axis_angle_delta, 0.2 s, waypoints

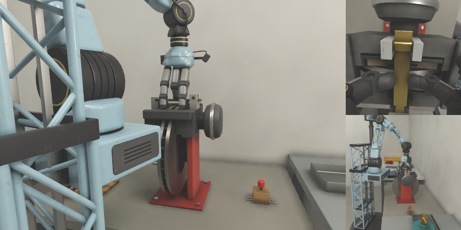R 429 -14 346, 2 1 -100, -95 -30 -2, 16, tips 0 -23 158, 30 95 177, 0 16 160, -30 95 176. Base. Camera -250 -440 414, 82 55 -15, 56 -83 -2

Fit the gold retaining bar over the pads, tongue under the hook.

position: -0.2 0.6 0.0; gripper: 0.1; thumb: 0.0 1.7 -1.1; index: 0.0 0.0 0.0; middle: 0.0 -2.5 -1.7; ring: 0.0 0.0 0.0
base: 0.0 0.0 0.0
